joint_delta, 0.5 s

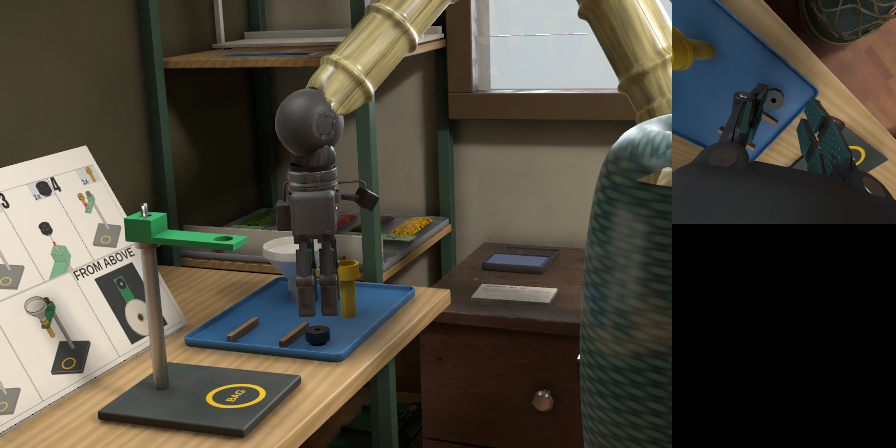R joints 154 14 37 122 -36 -49 31, 556 -24 76, 0 0 -100, -41 91 0, 50. Torso joints 443. Camera -51 1120 487, 44 -87 -24, -90 -44 -5

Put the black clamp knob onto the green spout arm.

R520476462491547515616500
